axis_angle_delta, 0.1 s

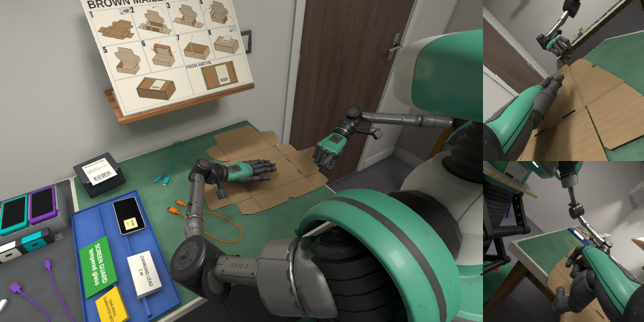R 405 -153 883, -11 37 -92, -26 88 39, 26, tips 16 18 107, 16 75 107, 6 44 74, -10 40 66, -21 39 60. L 519 67 832, -3 -40 -91, 6 91 -40, 29, tips 56 -104 74, 27 -144 97, 4 -153 102, -18 -145 97, -39 -121 88. Base. Camera -32 432 1502, 66 -39 -64, -52 -86 -2

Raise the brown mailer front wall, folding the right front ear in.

right position: 0.0 0.0 -0.7; rotation: -0.02 0.00 -1.00 0.3; gripper: 2.7; thumb: 0.1 0.0 0.0; index: 0.0 0.0 0.0; middle: 0.0 0.0 0.1; ring: 0.0 0.0 0.0; little: 0.0 0.0 0.0
left position: 0.0 0.0 -1.0; rotation: 0.03 0.05 -1.00 0.3; gripper: 3.0; thumb: 0.0 0.0 0.0; index: 0.0 0.0 0.0; middle: 0.0 0.0 0.0; ring: 0.0 0.0 0.0; little: -0.1 -0.2 -0.3
base: 0.0 0.0 0.0
